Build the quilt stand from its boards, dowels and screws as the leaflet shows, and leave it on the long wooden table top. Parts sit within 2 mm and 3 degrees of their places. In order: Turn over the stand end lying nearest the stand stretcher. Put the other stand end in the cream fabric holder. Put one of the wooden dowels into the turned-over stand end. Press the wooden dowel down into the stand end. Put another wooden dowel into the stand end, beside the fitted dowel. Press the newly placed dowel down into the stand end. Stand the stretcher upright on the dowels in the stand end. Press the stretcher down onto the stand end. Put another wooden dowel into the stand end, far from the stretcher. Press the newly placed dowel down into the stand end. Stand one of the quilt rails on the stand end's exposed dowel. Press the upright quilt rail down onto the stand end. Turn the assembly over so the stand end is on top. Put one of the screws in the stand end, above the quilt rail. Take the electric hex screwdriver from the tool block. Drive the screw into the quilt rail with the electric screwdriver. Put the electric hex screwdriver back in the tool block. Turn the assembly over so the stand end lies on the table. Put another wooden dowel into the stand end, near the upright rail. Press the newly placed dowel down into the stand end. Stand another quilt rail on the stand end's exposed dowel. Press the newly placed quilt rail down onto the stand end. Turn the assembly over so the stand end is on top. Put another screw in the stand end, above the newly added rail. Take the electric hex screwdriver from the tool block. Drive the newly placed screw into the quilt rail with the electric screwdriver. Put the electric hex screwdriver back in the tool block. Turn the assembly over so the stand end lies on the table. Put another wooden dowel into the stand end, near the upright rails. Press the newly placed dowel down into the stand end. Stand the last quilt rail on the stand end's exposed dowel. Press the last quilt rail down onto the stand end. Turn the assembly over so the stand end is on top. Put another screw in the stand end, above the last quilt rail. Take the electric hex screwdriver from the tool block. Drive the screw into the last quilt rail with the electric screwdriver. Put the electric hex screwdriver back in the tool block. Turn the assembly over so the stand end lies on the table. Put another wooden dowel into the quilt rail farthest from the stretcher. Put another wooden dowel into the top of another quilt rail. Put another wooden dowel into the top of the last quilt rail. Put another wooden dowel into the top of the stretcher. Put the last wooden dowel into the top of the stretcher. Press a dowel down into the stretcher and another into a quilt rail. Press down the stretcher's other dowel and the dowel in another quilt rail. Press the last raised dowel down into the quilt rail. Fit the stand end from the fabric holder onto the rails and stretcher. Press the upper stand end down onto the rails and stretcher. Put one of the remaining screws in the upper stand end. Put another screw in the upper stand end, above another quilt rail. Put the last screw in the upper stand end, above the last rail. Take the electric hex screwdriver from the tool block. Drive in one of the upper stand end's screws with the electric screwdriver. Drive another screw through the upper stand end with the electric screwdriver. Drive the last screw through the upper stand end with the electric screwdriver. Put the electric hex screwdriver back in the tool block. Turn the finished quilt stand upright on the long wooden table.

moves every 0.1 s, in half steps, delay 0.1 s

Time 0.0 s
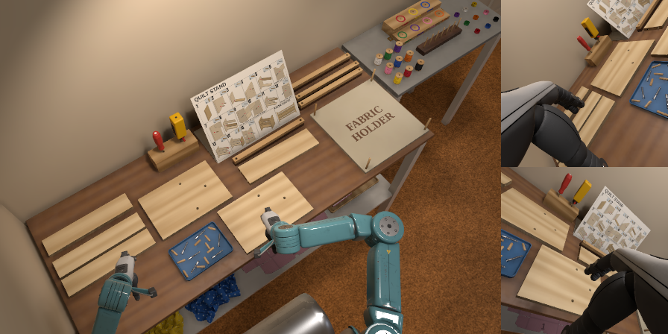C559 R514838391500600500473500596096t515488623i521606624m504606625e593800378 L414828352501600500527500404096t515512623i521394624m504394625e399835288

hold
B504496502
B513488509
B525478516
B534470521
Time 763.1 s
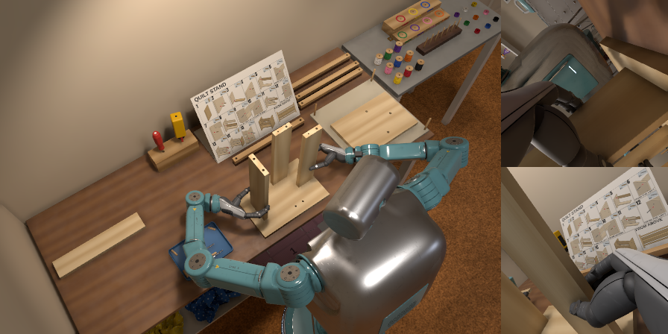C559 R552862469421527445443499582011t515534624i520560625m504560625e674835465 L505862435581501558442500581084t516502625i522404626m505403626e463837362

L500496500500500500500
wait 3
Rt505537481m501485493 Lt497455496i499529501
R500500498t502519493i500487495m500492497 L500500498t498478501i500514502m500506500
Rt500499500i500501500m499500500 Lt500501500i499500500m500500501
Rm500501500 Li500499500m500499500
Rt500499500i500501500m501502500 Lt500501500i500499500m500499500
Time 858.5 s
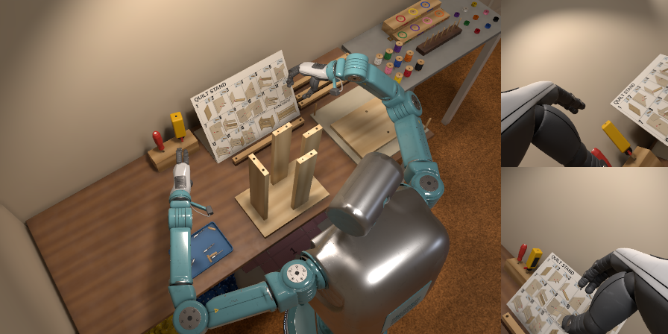C559 R544789499461592494425472559044t516516624i521575625m504576625e631804489 L444817442487567573504574433096t515512623i521398625m504394625e461811320

R618490504484490501500t499500500i500498500m500498500 L473482534530504547500e490502525
R618490504484490501500t500502500i500498499m500499500 L481486531528508547500e492488527
R614492502484492503500t501516497i500491498m500495499 L492486527528510549500e491492529
R600506501484494505500t500501500i500502500m500499500 L502494524526512548500
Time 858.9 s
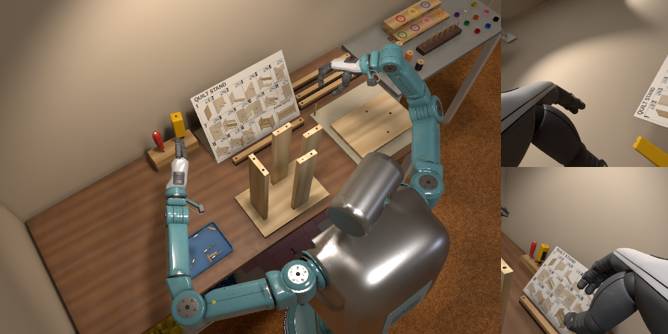C559 R570787499460590480421477557028t516526623i521567624m504572624e649807487 L440812450471539587469583453096t515512623i521398625m504394625e459811326

R579522495481496506500t500498501 L512498521526514548500
R539560485475502512500m500502501 L525504516524518548500
R502594476468506517500 L533512513524520548500
R482612472466508519500t500499500 L539518509522524546500
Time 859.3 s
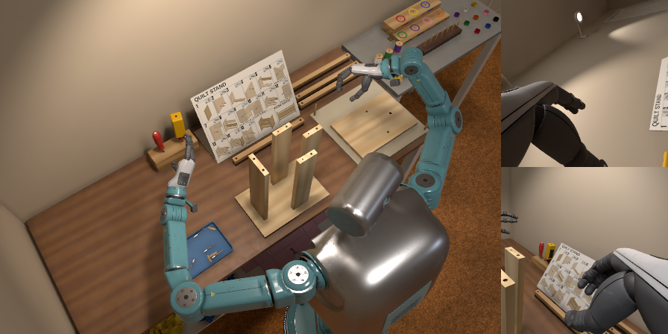C559 R577798495453582468424480562037t515521625i521573625m504573625e666816480 L444812453473516595440575470096t515512623i521398625m504394625e458813332

R480612470466510519500 L546526504520526546500
R481612468466510521500e580506439 L552534498518528546500
R481614468466510521500 L559540493518530544500
R480616470466512521500 L561550485517534542500
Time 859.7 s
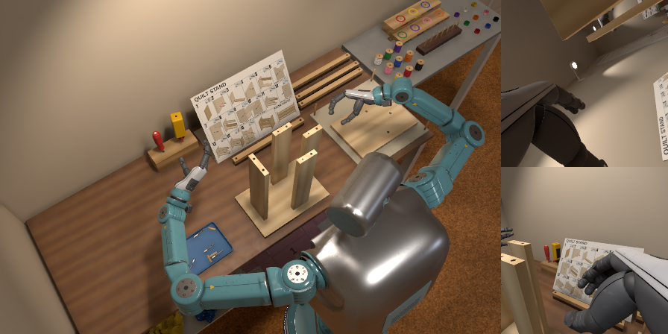C559 R572821488439564454431486571038t515520624i521573625m504573625e682819468 L456818453490496599415553494096t515512623i521398625m504394625e458816338

R480616470466512519500 L562556479515538539500
R480616470466510519500 L561562473513540537500
R480614470466510521500 L561566467511542535500
R484602473470510518500 L558568459509544533500
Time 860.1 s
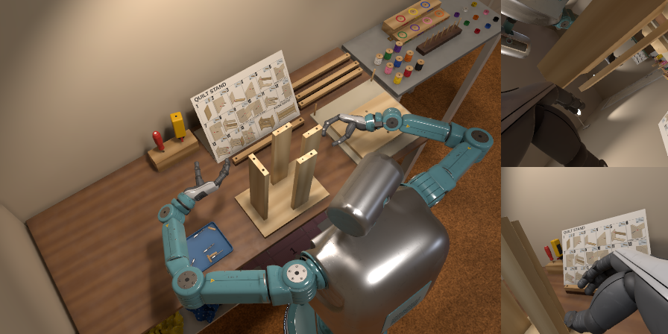C559 R568844482427542445438494578038t515520624i521573625m504573625e685827463 L470830448521487597407527524096t515512623i521398625m504394625e458820344

R486582477477508514500 L554570450505546531500e501506532
R489556483485506511500 L547572444504548526500e503504532
R495538490490504505500 L541570439504548522500
R498518496 L534570433500550520500
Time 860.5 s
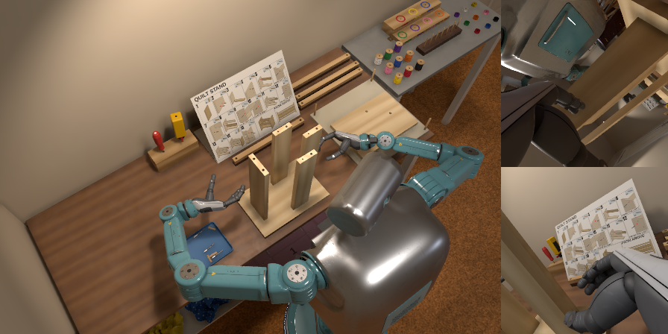C559 R565857478422528444442500582038t515520624i521573625m504573625e684840457 L482848434558491581419506558096t515512623i521398625m504394625e459822350

R498506498498500500500 L528566430498550518500
L527560442497546514500
L531552463495538512500
L535538495497524508500
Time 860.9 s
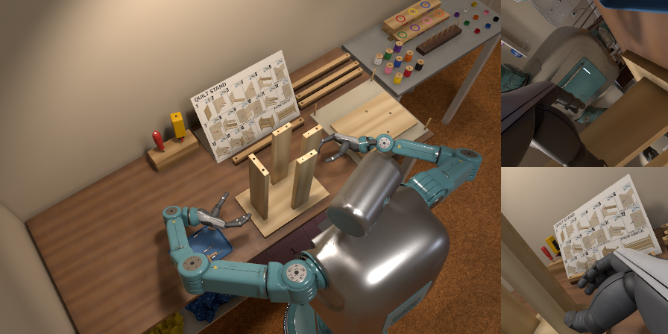C559 R565857477422528444442501582038t515520624i521573625m504573625e683841457 L488859423578499562438501578096t515512623i521398625m504394625e460825356

L536524523500512504500
L531512531
L522506526
L511502513
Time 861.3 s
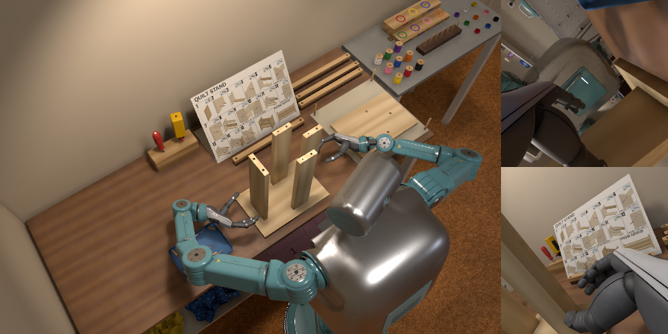C559 R565857477422528444442501582038t515520624i521573625m504573625e683841457 L495862427582500558442500582096t515512623i521398625m504394625e462827362

hold
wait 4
R500498500
hold
hold
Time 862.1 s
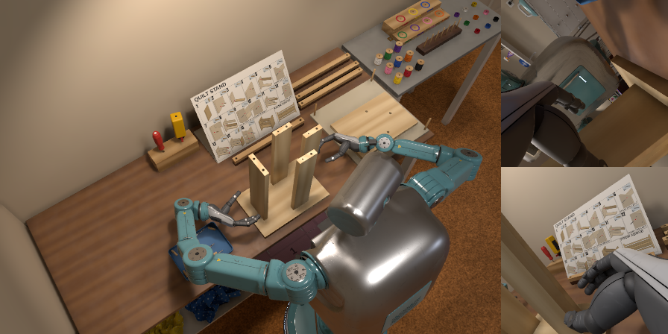C559 R565857477422528444442501582038t515520624i521573625m504573625e684841457 L495863428582500558442500582096t515512623i521398625m504394625e462827362

hold
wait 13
R483506489 L511500509
R466514477 L524500520e503496514
R453518468 L534500527498500498500e504496518
